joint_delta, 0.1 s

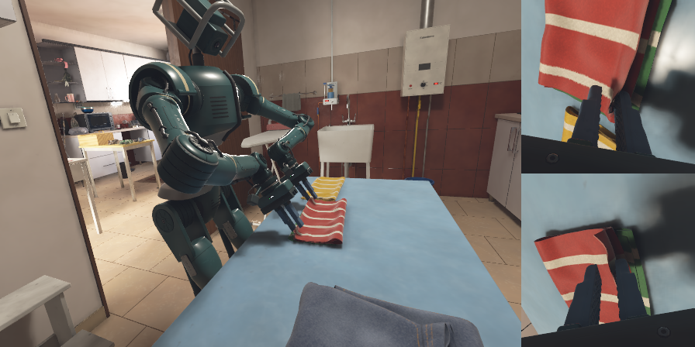R joints 61 38 -106 127 -164 84 11, 374 -115 836, 56 0 -83, -83 0 -56, 16. L joints 58 38 -105 128 14 -86 10, 367 114 835, 57 1 -82, -82 1 -57, 15. Torso joints 433. Base. Camera 574 -763 1172, -40 88 -25, 91 40 -8

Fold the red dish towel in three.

R507498490499501497508500 L498500499499498500501502 T501 B500500500
